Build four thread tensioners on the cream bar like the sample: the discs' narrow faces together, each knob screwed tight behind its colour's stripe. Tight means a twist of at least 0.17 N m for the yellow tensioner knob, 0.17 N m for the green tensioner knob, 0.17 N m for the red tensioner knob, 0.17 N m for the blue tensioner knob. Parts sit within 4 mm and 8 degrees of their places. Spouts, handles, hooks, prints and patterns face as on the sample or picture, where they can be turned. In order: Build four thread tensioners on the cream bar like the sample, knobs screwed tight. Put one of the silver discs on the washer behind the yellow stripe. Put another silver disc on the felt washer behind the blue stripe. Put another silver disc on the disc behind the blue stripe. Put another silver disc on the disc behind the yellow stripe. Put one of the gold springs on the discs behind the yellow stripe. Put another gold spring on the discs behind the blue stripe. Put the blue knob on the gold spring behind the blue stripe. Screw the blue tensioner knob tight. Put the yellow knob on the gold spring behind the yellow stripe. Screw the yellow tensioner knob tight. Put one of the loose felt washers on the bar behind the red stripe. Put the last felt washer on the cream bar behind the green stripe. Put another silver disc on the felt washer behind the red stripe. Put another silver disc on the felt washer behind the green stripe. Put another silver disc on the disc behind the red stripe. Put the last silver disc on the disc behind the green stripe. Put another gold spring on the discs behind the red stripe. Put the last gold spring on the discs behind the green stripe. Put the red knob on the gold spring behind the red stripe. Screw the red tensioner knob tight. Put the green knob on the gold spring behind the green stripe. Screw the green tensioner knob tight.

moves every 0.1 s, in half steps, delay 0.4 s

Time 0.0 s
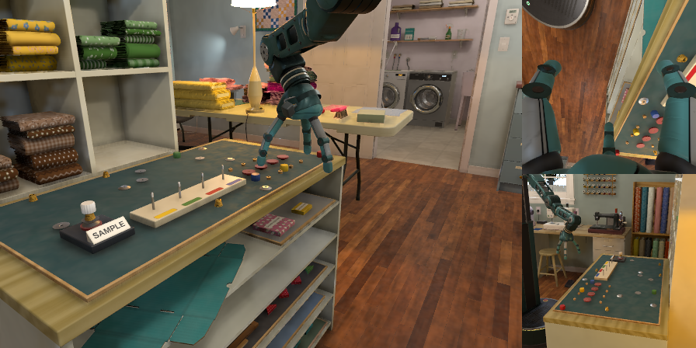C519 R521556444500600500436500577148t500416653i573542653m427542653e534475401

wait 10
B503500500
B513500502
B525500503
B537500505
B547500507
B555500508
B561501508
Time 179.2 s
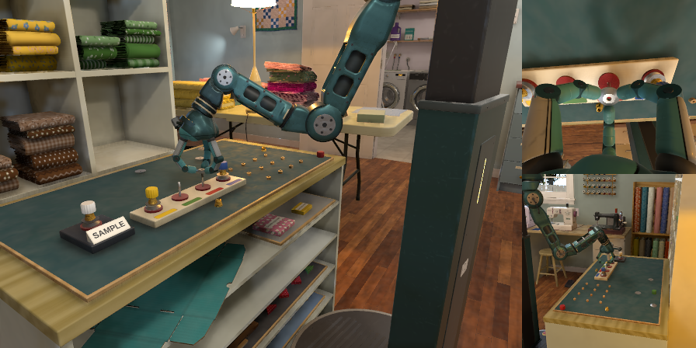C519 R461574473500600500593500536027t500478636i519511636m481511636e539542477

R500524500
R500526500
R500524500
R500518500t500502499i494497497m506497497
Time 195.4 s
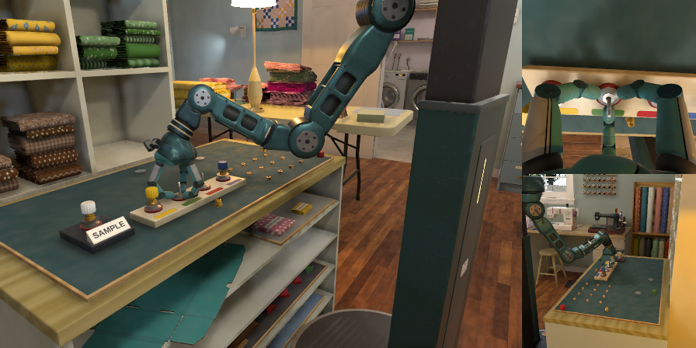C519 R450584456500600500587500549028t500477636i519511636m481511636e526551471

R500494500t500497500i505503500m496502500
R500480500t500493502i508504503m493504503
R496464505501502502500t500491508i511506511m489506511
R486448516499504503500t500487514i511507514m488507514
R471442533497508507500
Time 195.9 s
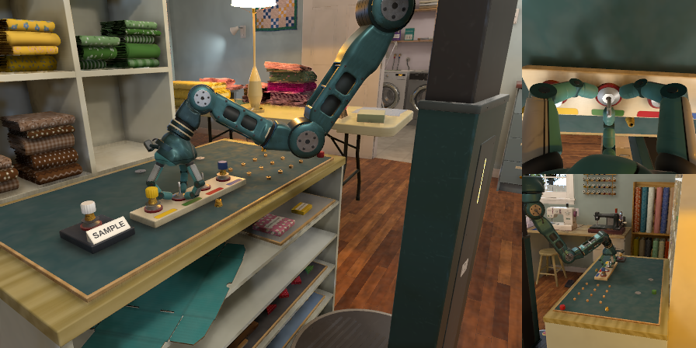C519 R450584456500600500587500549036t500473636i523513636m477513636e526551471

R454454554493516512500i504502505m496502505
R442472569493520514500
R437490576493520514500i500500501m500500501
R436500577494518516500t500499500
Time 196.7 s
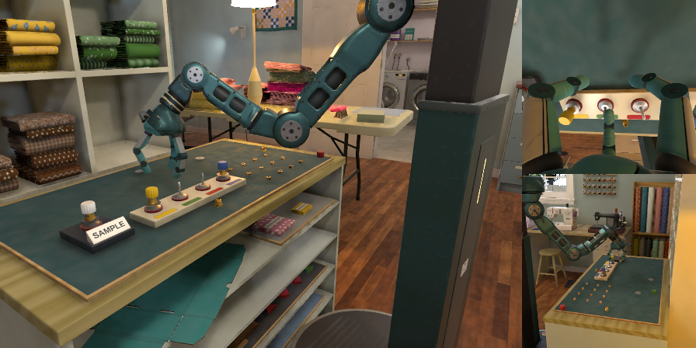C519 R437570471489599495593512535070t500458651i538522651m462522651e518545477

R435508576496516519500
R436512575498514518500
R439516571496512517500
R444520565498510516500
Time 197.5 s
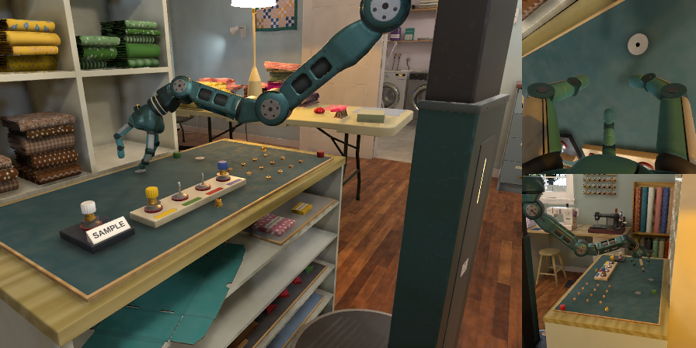C519 R408573504464593492592537510070t500457651i537522651m462522651e508534493

R500510500
R502504499501500502500
hold
hold
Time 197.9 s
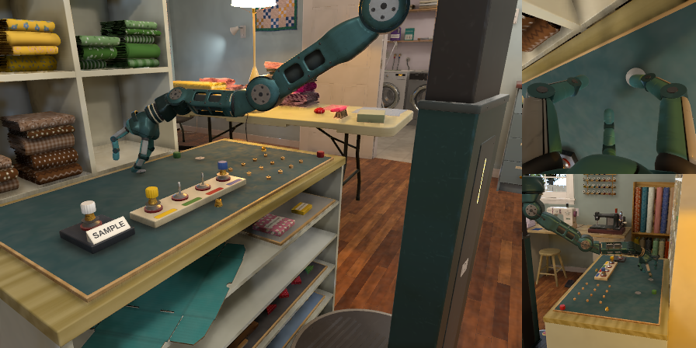C519 R401578513458590493590543506070t500457651i537522651m462522651e503526498

hold
R497508499
R498516501
R502512499
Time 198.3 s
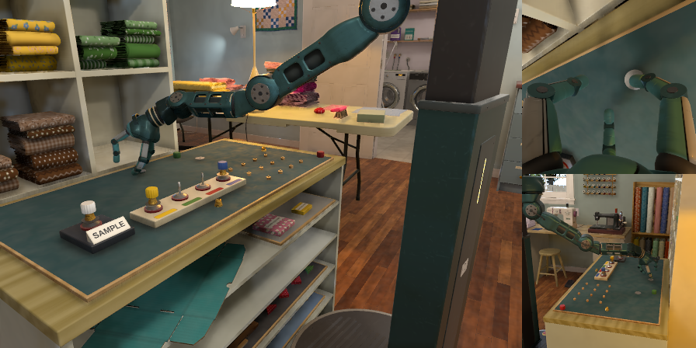C519 R400580513457590493590544506070t500457651i537522651m462522651e503526498

R506504498
R514502496
R522502493
R532502491
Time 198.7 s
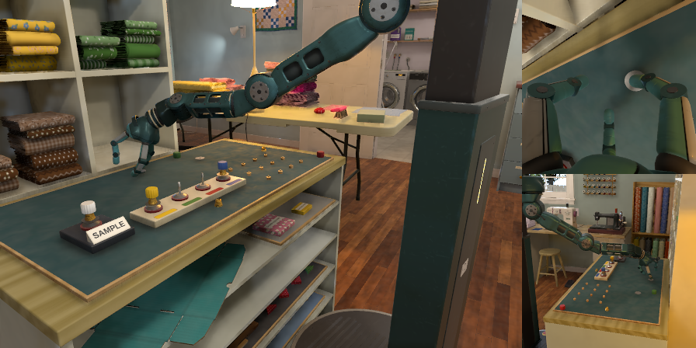C519 R400582513457590493590544506070t500457651i537522651m462522651e502524498

R538502489i501501500
R543502489
R545500488
R545500488
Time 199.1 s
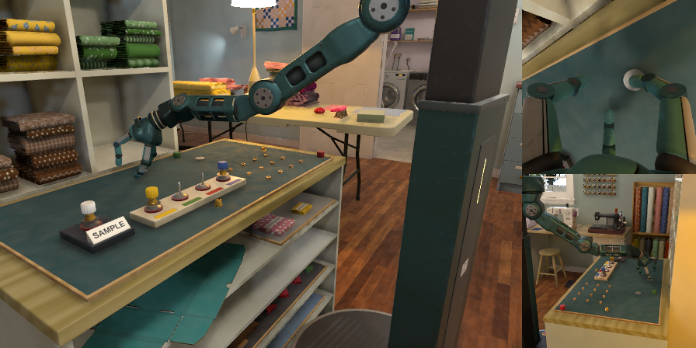C519 R403583512457590493590544506069t500457651i537521651m462522651e506530497

R543502489
R537502490
R526500493t500502496i498499496m502499496
R514492496t500507491i493496489m507496489
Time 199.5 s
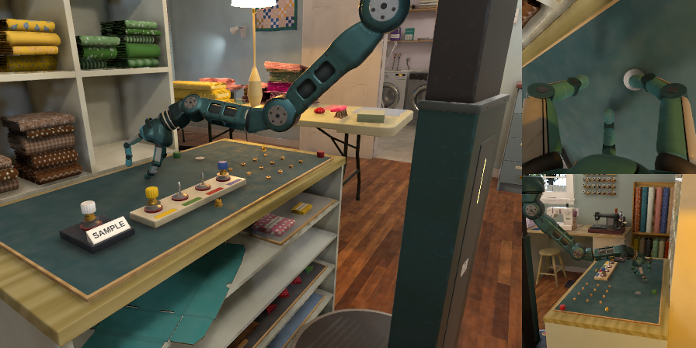C519 R412583510456590493590544506069t500457651i537521651m462522651e515541494

R504486499t500511487i490494486m510494486
R499486503499500496500t500512490i490494490m510494490
R499486506502502492500t500506498i500500501m500500501
R501490509503502486500t500499503i499499502m501499502
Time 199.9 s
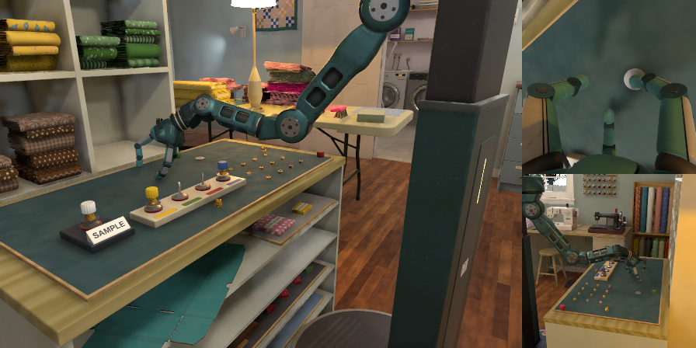C519 R419583508456590493590544506069t500457651i537522651m462522651e523547492

R502492511504500483500t500494503i499499498m501499498
R501494516505500478500t500499496i498499496m502499495
R502498518504500473500t500503495
R502500518506500472500i498499499m502499499
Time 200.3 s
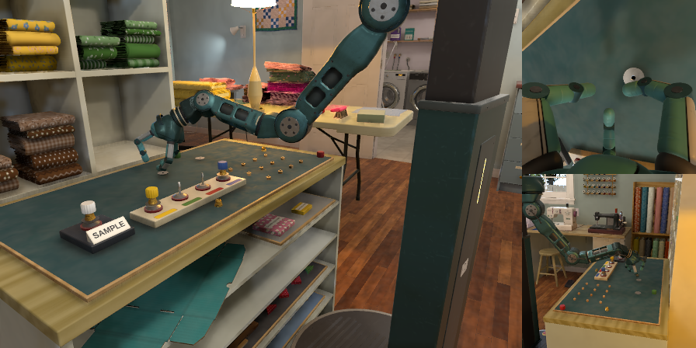C519 R420580508459591494591541506044t500471638i527515638m473515639e522546492

R502502518506500472500t500503499
R502508518504500476500
R504516517502500477500
R503526512502500482500t500501500
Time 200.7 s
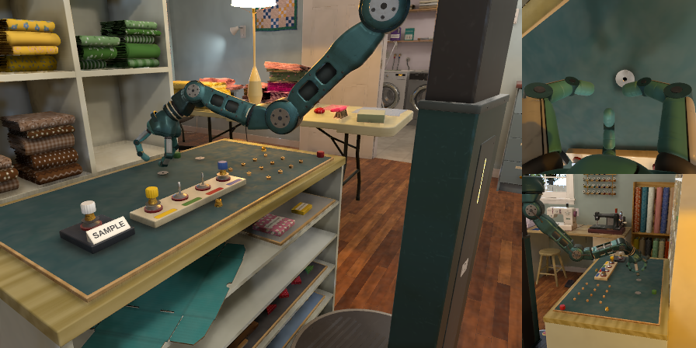C519 R421579511475597496596526507044t500469637i526515637m474515636e515540494

R501532509503498486500
R501530504
R501520502
R501512502
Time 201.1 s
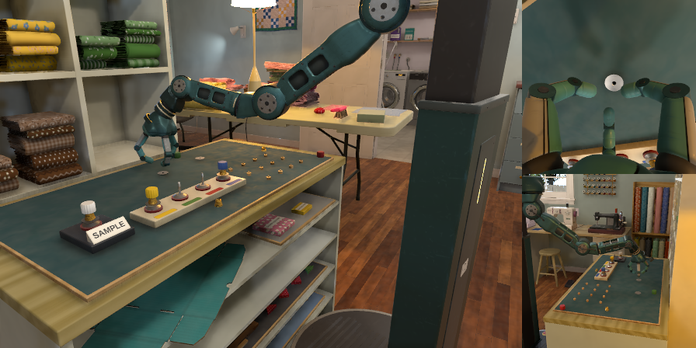C519 R422581515494600499600506507039t500471636i524514636m476514636e506530496

hold
R500500500
hold
hold
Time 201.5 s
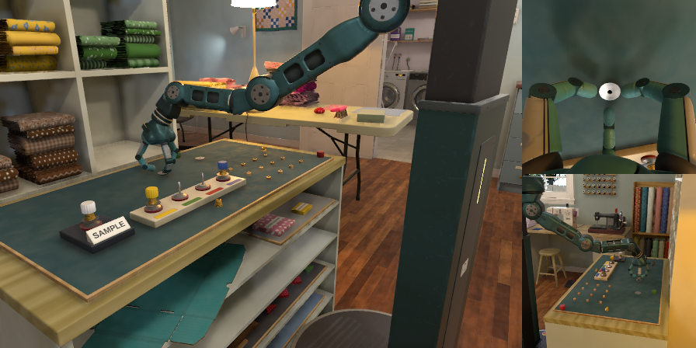C519 R423587516500600500600500508039t500472636i524514636m476514636e503526497

hold
R498508501
R498518501t500503500i498499500m502499500
R499516503t500505500i496498500m504498500
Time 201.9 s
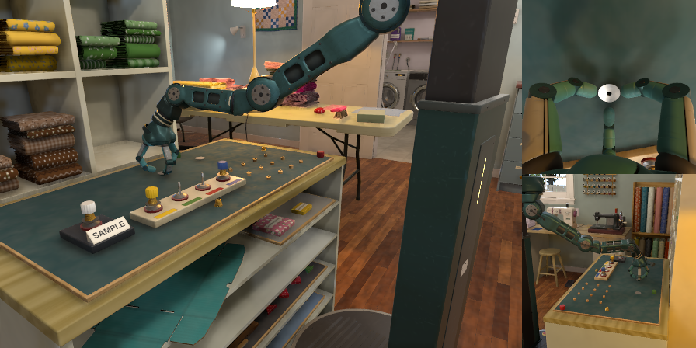C519 R423588516500600500600500508039t500472636i524514636m476514636e503526497

R500510500i496498500m504498500
Rt500504500i496498500m504498500
Rt500503500i496498500m504498500
Rt500503500i501500500m500500501
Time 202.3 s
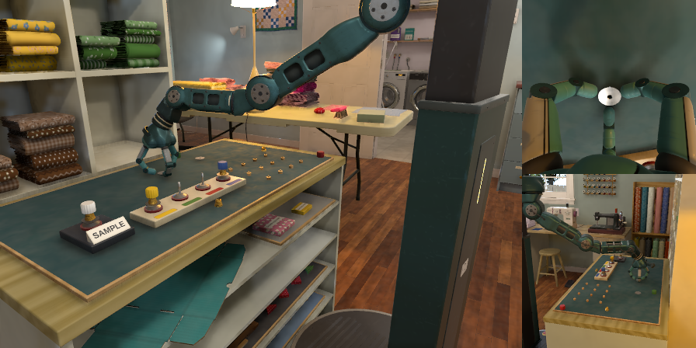C519 R423590517500600500600500508037t500473636i523513636m477513636e503526497

Rt500499499i498499499m502499499
Rt500501498i495497497m505497497
Rt500503497i492495495m507496495
R500502500i493496496m507496496
R500492500m506497497
R502478499i495497498
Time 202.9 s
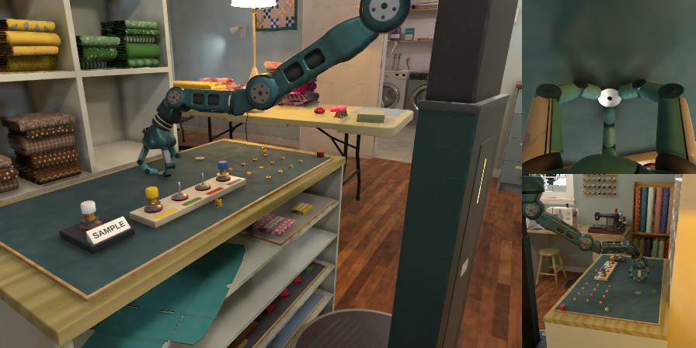C519 R423590517500600500600500508030t500478637i521512637m480512637e503525497

R507460493t500501500i499499500m502499500
R514444484500498500500m502499499
R530438466499496498500
R546442449499492498500
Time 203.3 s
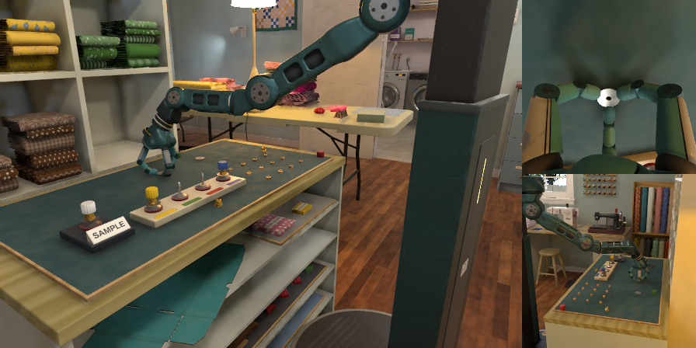C519 R423590517500600500600500508026t500478635i518510635m482511635e503526497

R555454438500490500500
R561466429502488499500
R566476426501488497500
R565484424499486498500
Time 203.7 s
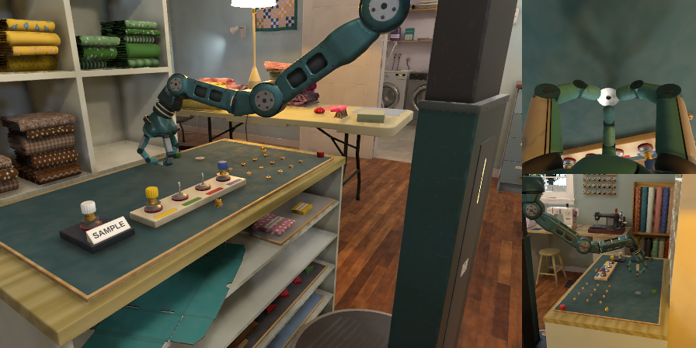C519 R426579513500600500600500510026t500478636i518510635m482511635e506531495

R567490423499484498500
R567496423498484497500
R563498428499484498500i499499499m502498499
R556502435499486498500i499498499m501498499
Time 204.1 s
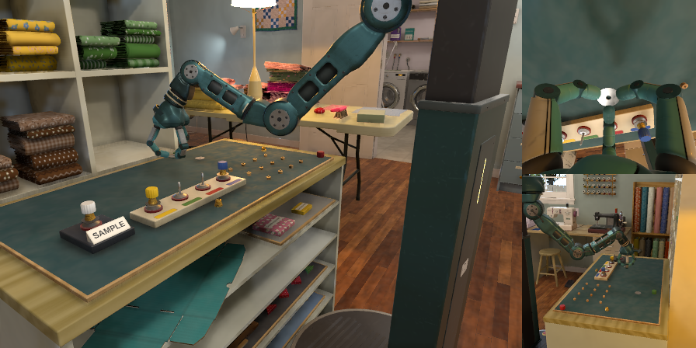C519 R437571500499600501599501517026t500478636i518510636m482511635e515542488

R544506447499488498500i499498499m501498499
R534512461499490498500i499498499m501498499
R519518478499494498500t500501499i499498499m501498499
R506520491i499498499m501497499
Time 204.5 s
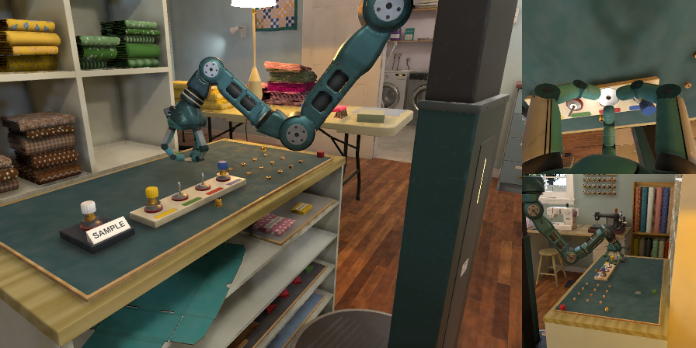C519 R454569482499600501596501529026t500478636i518510635m482511635e525550480

Ri499498499m501497499
R500504500i499498499m501497499
Ri499498499m501497499
Ri499498499m501497499
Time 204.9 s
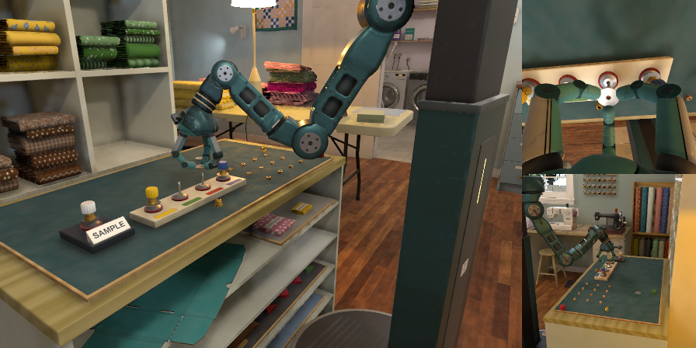C519 R461572473500600500593500536026t500478636i518510635m482511635e531554477

Ri500498499m501497499
Ri500498499m501497499
Ri500498499m501497499
Ri500498499m501497498
Ri500498499m501497498
R501502502i500498499m501497498
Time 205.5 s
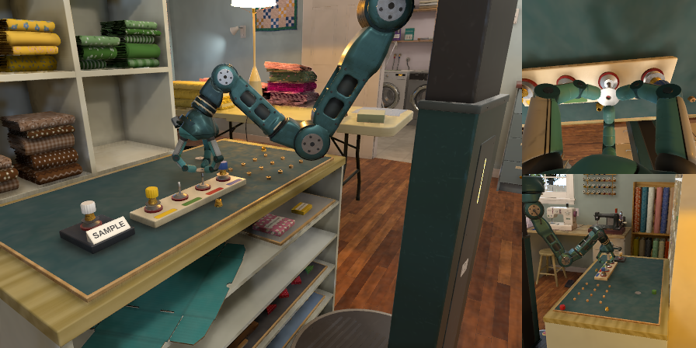C519 R461573473500600500593500536026t500478635i518510635m482511635e532554477

R501504502i500498499m501497499
R501508502i500498500m501497499
R500512500t500503499i498497500m502496499
R500522500i498497500m502496499
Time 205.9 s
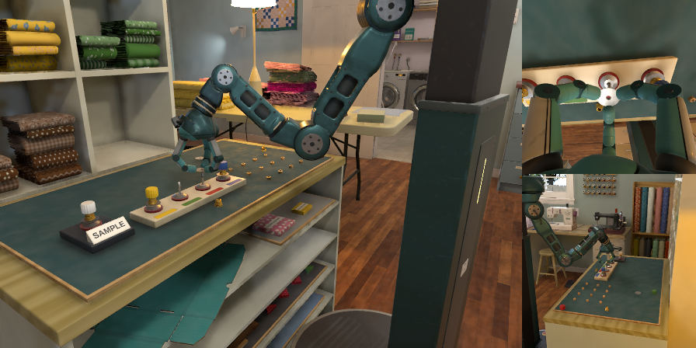C519 R461573473500600500593500536026t500478635i518510635m481511635e532554477

R500530500i498497499m502496499
R500528500i498497499m502496499
R500522500i499498499m502497499
R500516500t500501500i500499500m501499500
